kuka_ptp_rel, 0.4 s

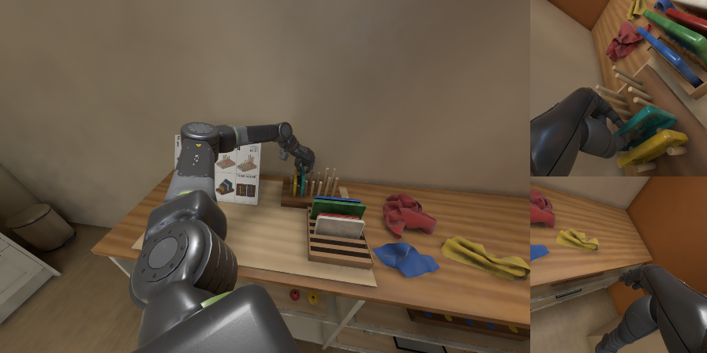R joints 111 49 -92 108 -106 79 -119, 503 -189 312, 0 0 -100, 100 0 0, 96, tips 15 -12 123, 21 106 124, 4 106 125, -13 107 122, -28 104 102. L joints 108 76 -119 71 122 -45 -60, 512 551 162, 16 18 -97, -80 61 -2, 2, tips 15 -35 124, 16 -58 125, 7 -45 63, -10 -43 56, -22 -42 51. Torso joints 326. Base. Head 60 36. Camera 46 78 612, 40 70 -59, 86 -51 -2

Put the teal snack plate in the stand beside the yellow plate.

L: PTP_REL {A1 -1.80, A2 -0.33, A3 -0.12, A4 -0.34, A5 1.31, A6 1.63, A7 -1.26}
L: GRIP(2.7)
L: SET_thumb({thumb_x -1.9, thumb_y 15.9, thumb_z 5.0})
L: SET_index({index_x -2.9, index_y -15.4, index_z 5.5})
